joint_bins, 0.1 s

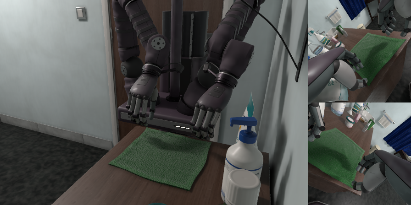R joints -65 16 -14 139 -71 40 109, 417 57 875, 0 -1 -100, 100 -5 0, 34, tips 15 17 140, 21 66 141, 4 66 140, -12 67 136, -27 70 121. L joints -7 -13 -6 140 -10 20 -18, 423 251 876, -2 -5 -100, -93 37 0, 33, tips 15 -18 140, 21 -66 141, 4 -66 140, -12 -67 136, -27 -70 121. Torso joints 379. Camera 1057 362 1226, -85 -37 -38, -40 92 -1

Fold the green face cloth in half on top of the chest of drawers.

128 129 127 129 125 127 131 76 128 128 128 128 128 128 128 128 128 128 128 128 128 128 128 128 130 127 129 128 125 127 74 128 128 128 128 128 128 128 128 128 128 128 128 128 128 128 128
